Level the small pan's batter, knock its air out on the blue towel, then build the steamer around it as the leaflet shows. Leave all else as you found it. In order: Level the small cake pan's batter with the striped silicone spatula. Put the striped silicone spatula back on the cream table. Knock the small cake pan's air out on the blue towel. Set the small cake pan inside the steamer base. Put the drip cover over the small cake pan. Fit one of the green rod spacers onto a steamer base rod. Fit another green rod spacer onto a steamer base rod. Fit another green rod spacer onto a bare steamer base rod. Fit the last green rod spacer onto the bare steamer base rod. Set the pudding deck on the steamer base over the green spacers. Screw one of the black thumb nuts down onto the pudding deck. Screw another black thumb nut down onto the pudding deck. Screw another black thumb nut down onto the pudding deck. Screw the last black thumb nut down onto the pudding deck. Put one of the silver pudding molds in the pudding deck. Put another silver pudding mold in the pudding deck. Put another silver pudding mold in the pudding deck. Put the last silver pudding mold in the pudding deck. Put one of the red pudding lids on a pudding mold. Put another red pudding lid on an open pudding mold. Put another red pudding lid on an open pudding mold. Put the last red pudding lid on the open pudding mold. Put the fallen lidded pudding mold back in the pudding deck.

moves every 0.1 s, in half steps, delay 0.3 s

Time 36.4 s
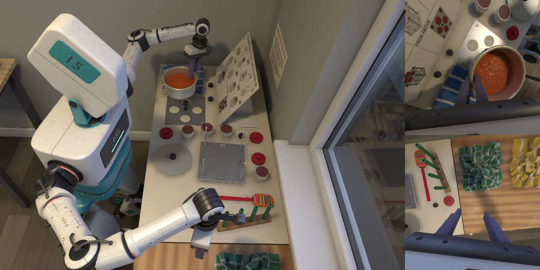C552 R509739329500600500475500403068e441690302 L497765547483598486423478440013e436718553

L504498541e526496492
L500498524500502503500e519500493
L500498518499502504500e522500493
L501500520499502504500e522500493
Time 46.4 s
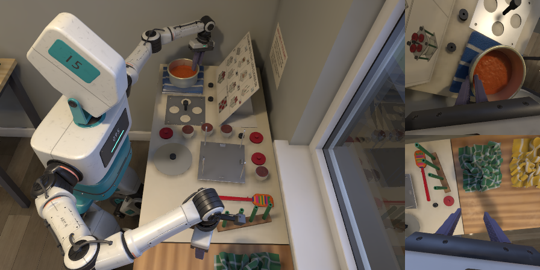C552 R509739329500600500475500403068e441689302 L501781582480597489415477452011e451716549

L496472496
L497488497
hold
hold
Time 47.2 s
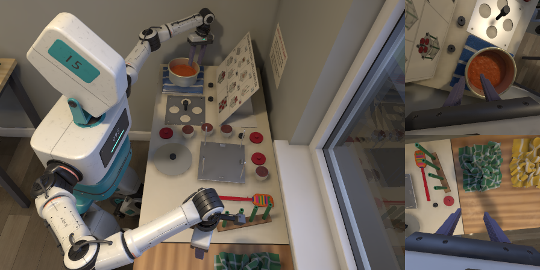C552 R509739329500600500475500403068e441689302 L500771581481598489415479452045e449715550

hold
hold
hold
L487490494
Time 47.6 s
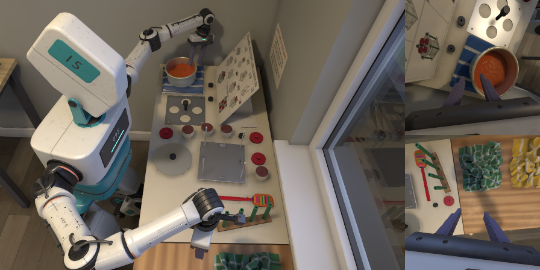C552 R509739329500600500475500403068e441689302 L500771581481598489415478452045e449715550

L474486487
L475512489
L487544494
L494558497
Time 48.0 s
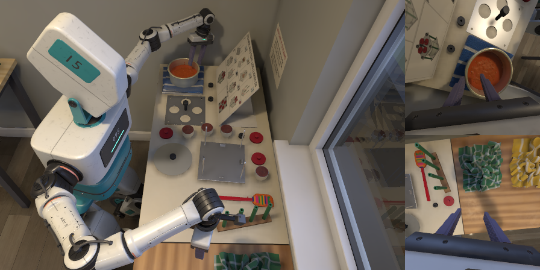C552 R509739329500600500475500403068e441689302 L500771581481598489415478452045e448715550

L493564499499500504460
L490564499495500509460
L505510507499500501500
L503510505497500503505
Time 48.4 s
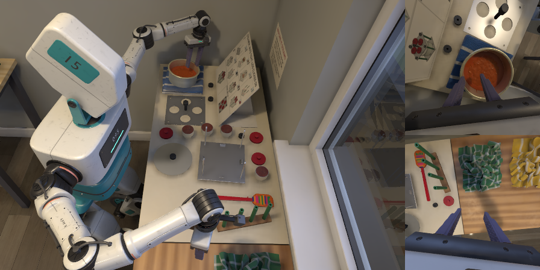C552 R509739329500600500475500403068e441689302 L497773579483598490415481452046e442713552

hold
hold
hold
hold
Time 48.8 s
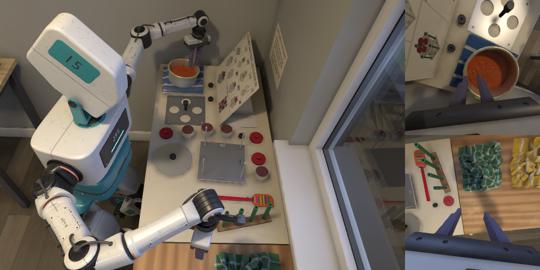C552 R509739329500600500475500403068e441689302 L499773580488599494414487451027e439713552

L500512500
L499508501
hold
L501506501
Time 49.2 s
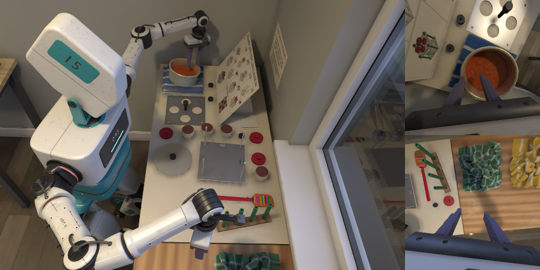C552 R509739329500600500475500403068e441689302 L498774580487599492414485451045e440713552

hold
L501504501
L501502501
L501502501
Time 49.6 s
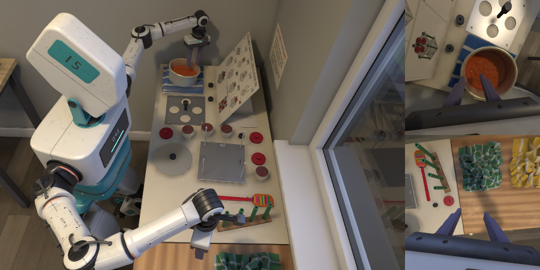C552 R509739329500600500475500403068e441689302 L498773580487599492414484451045e440713552

L501502501
L501502501
hold
hold
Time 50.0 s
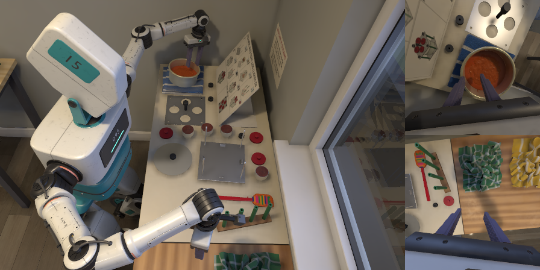C552 R509739329500600500475500403068e441689302 L497773580486599492414484451045e440713552

hold
L506492503
L512482505500500503500
L519486509496500507500
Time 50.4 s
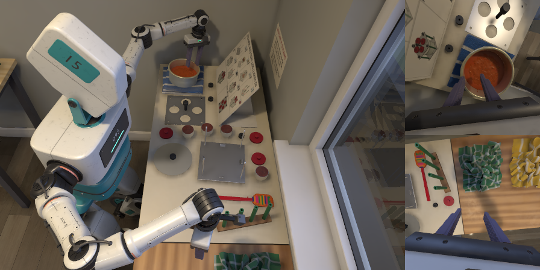C552 R509739329500600500475500403068e441689302 L497772580486599492414484451045e440713552

L525494509495502509500
L517500505496502507500
hold
hold
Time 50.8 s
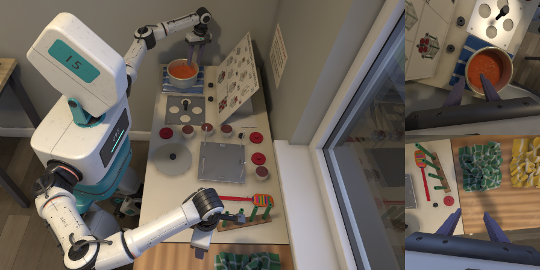C552 R509739329500600500475500403068e441689302 L499770581484598490415481451046e446714551

hold
hold
L499524499
L494548497
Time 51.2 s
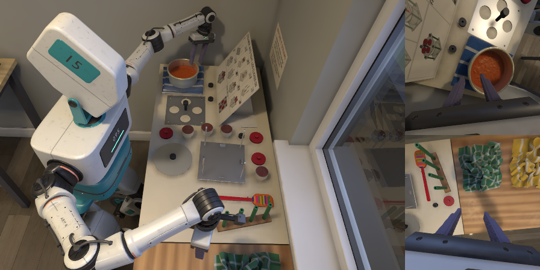C552 R509739329500600500475500403068e441689302 L501770582481597489415477452046e452715549

L494554497
L494548497500498500500
L497528497
L499510499
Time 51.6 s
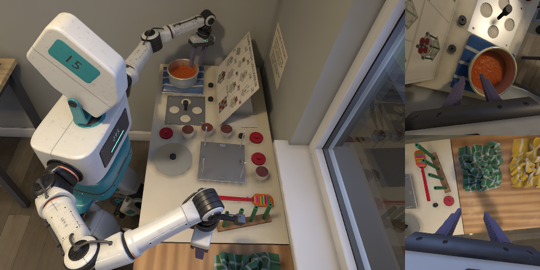C552 R509739329500600500475500403068e441689302 L501775581480597489415477452046e451715549

hold
L500500500500500500460
L501500501500500500460
L501500501500500500460
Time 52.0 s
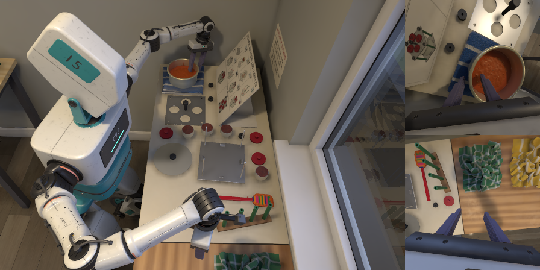C552 R509739329500600500475500403068e441689302 L500781581480597489416477452046e449715550

hold
L500500500500500500460
L500500500500500500479
hold
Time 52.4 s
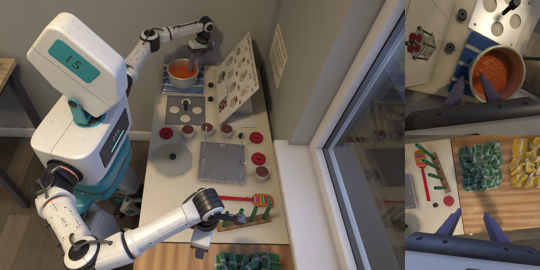C552 R509739329500600500475500403068e441689302 L500781581480597489416477451046e449716550

hold
L499496499
L499478501
L499460501
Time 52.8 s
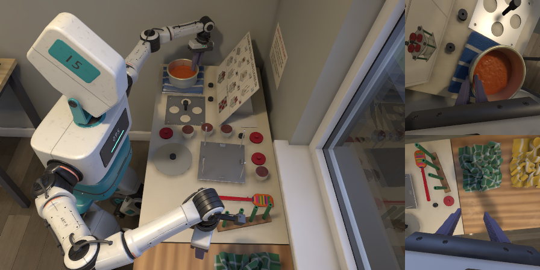C552 R509739329500600500475500403068e441689302 L500781581480597489416477451011e449716550

L497452500
L496454499499500501534
L499472499
hold
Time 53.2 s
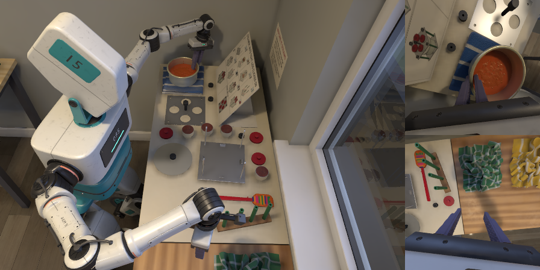C552 R509739329500600500475500403068e441689302 L500778581481598490415479451011e448715550

hold
hold
hold
hold
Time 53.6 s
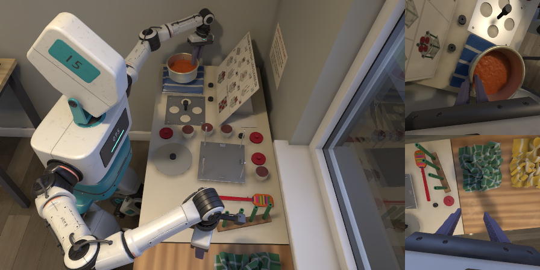C552 R509739329500600500475500403068e441689302 L500772582482598490415479451013e449715550

hold
hold
L500520500
L500540500
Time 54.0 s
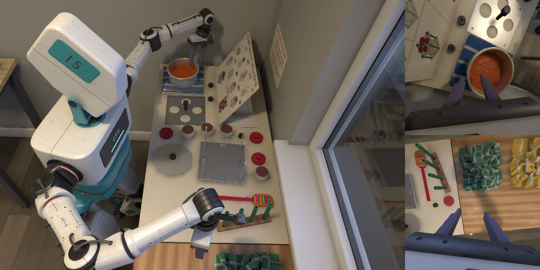C552 R509739329500600500475500403068e441689302 L500772581481598489415478452045e450715550

L501546501
L501540501
L500524500
hold
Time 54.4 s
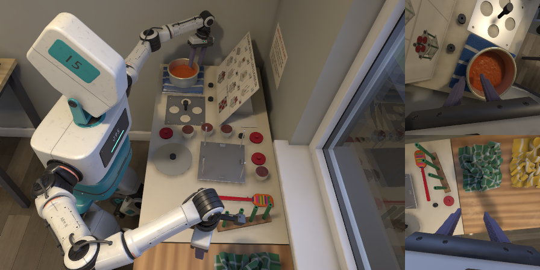C552 R509739329500600500475500403068e441689302 L500776581480597489415478452045e449715550

hold
L501498501500500500460
L501500501500500500460
L500500500500500500460
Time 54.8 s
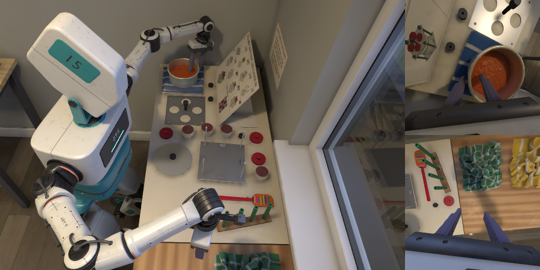C552 R509739329500600500475500403068e441689302 L500781581480597489415478452045e449716550

hold
L500500500500500500469
hold
L500496500
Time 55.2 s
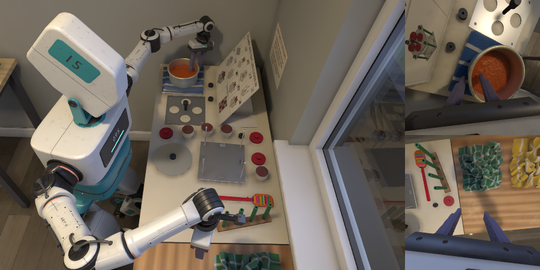C552 R509739329500600500475500403068e441689302 L500781582480597489415478452031e450716550

L499478499
L499460499
L497450497
L496456496499500504535
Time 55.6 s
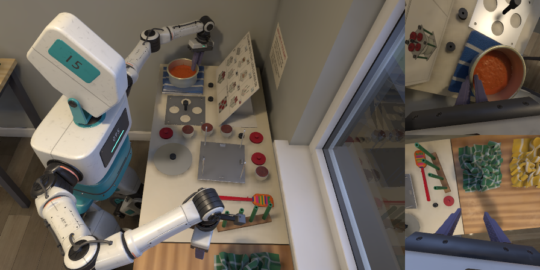C552 R509739329500600500475500403068e441689302 L500781582480597489415478451011e450716550

L498474496
L498488496499500501500
hold
hold
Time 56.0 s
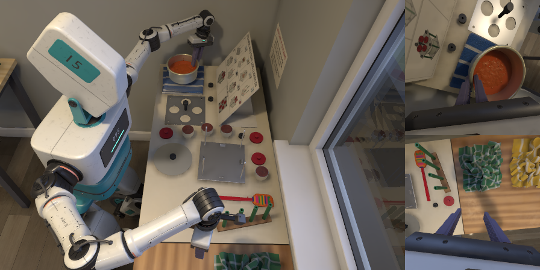C552 R509739329500600500475500403068e441689302 L500773582481598490415479451011e449715550

hold
hold
hold
hold
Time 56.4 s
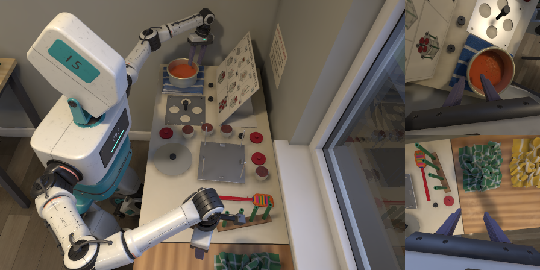C552 R509739329500600500475500403068e441689302 L500771581481598490415478452046e449715550

L501520501
L500540503
L500548503
L501540501
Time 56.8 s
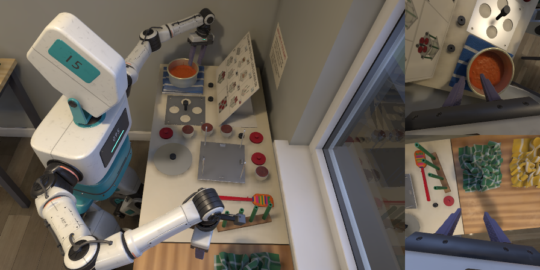C552 R509739329500600500475500403068e441689302 L500771581481598489415478452046e449715550

L500524500
L500508500
hold
L500498500500500500460
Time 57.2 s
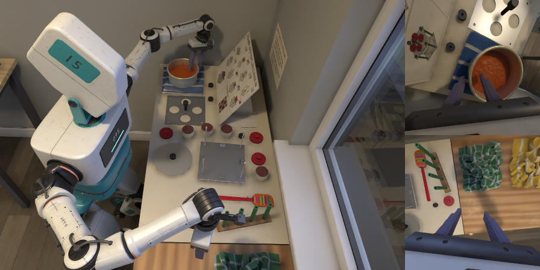C552 R509739329500600500475500403068e441689302 L500780582480597489415478452046e449716550

L500500500500500500460
L500500500500500500460
hold
hold
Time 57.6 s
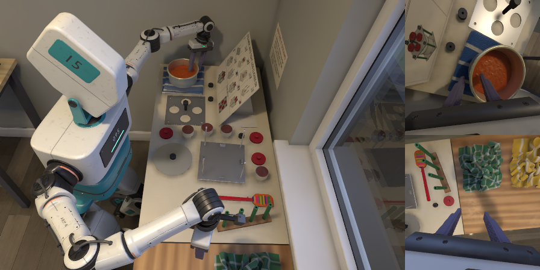C552 R509739329500600500475500403068e441689302 L500781582480597489415478452046e449716550

L500500500500500500470
L500500500
hold
L500496500
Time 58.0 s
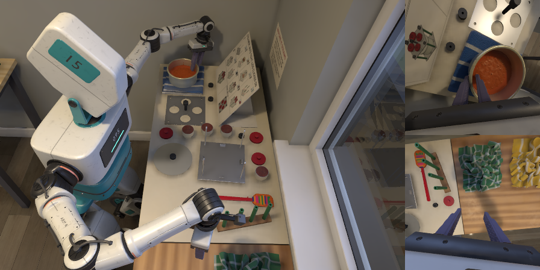C552 R509739329500600500475500403068e441689302 L500781582480597489415478452019e449716550

L500480500
L499460499
L496450496
L496454496497500503534
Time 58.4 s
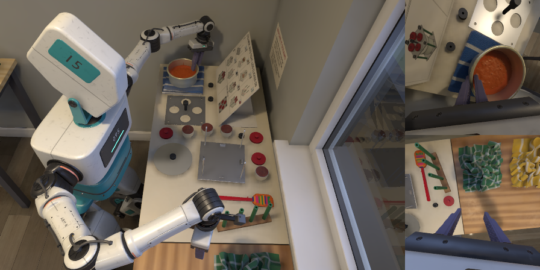C552 R509739329500600500475500403068e441689302 L500781582480597489415478451011e449716550

L497474497
L499490499
hold
hold
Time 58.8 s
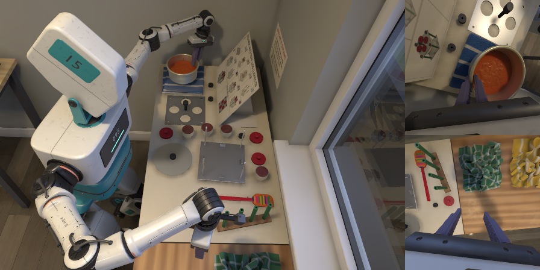C552 R509739329500600500475500403068e441689302 L500774582481598490415479452011e449715550

hold
hold
hold
hold
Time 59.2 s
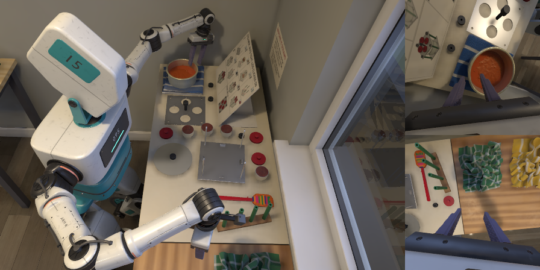C552 R509739329500600500475500403068e441689302 L500771581480597489415477452045e450715549

L499520499
L497540497
L496546499
L496540499
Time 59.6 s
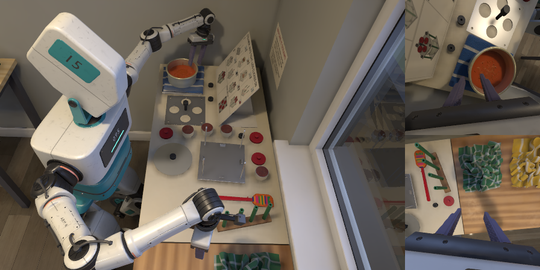C552 R509739329500600500475500403068e441689302 L500772581480597489415477452045e450715549

L497522500
L500506500
hold
L500500500500500500460
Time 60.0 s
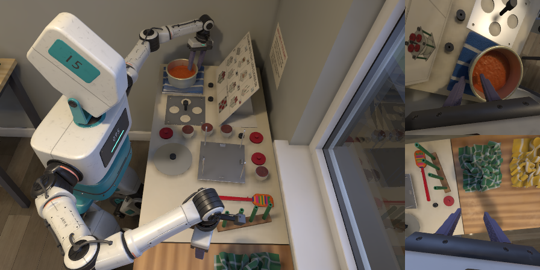C552 R509739329500600500475500403068e441689302 L499780581480597489415477452045e448715550

L500500500500500500460
L500500500500500500460
hold
L500500500500500500464
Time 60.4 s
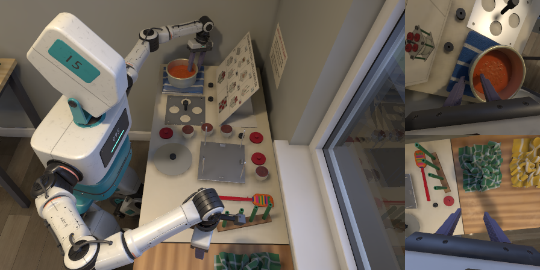C552 R509739329500600500475500403068e441689302 L499781581480597489415477452045e448715550

hold
hold
hold
hold
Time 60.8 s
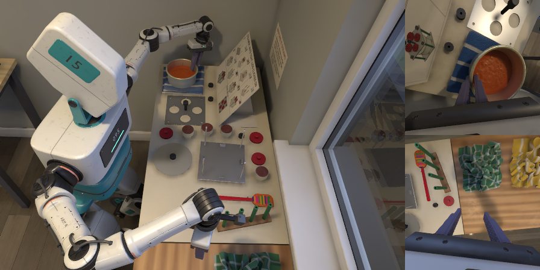C552 R509739329500600500475500403068e441689302 L499781581480597489415477452011e448715550

hold
hold
hold
hold
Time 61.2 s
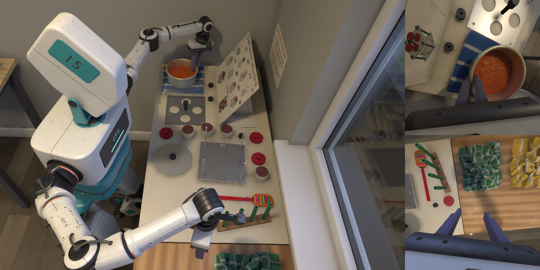C552 R509739329500600500475500403068e441689302 L499781581480597489415477452011e448715550

hold
hold
Le500492500
hold
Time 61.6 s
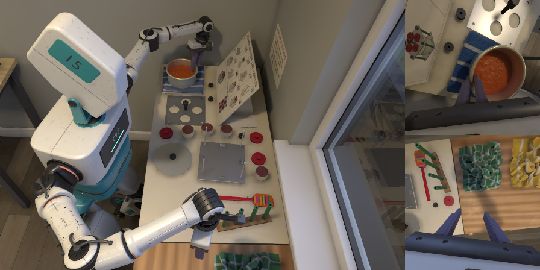C552 R509739329500600500475500403068e441689302 L499781581480597489415477452011e448715550

hold
hold
Le499502499
L500500500e497498500
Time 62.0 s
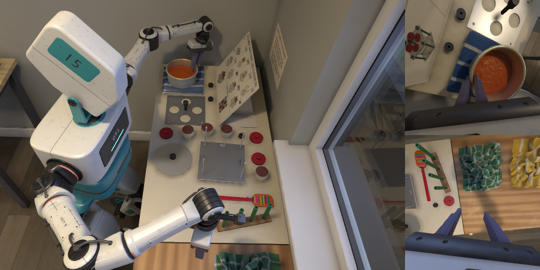C552 R509738329500600500475500403068e441688302 L499781581480597489415478452011e448714550

Le497498500
Le497496500
Re499500501 Le503472497
hold
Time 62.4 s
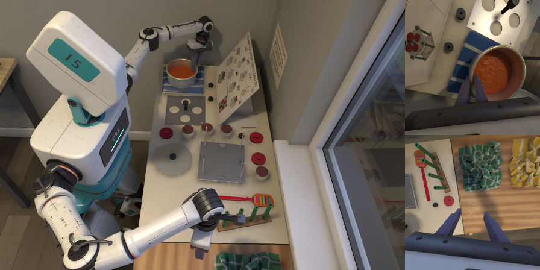C552 R509739329500600500475500403068e441689302 L499781581480597489415477452011e448714550

Le505462494
hold
Le512460492
Le514458491
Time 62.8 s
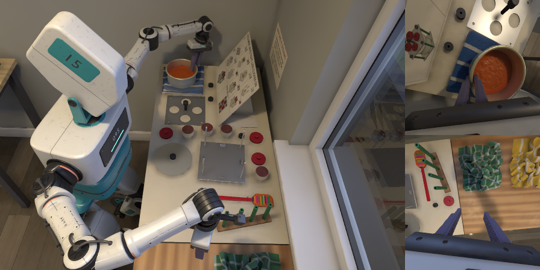C552 R509739329500600500475500403068e441689302 L499781581480597489416477451011e448713550

L505490497
L504466498e504468493
L500436497
L498406490500498500500
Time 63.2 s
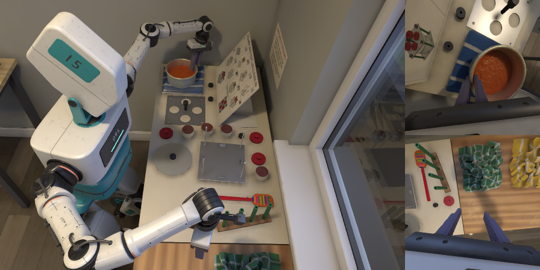C552 R509739329500600500475500403068e441689302 L499781581480597489416477451011e449706549

L500392473500494503500
L509400449499488504500
L514424424497482503500e491456489
L519452407499478501500e485460489
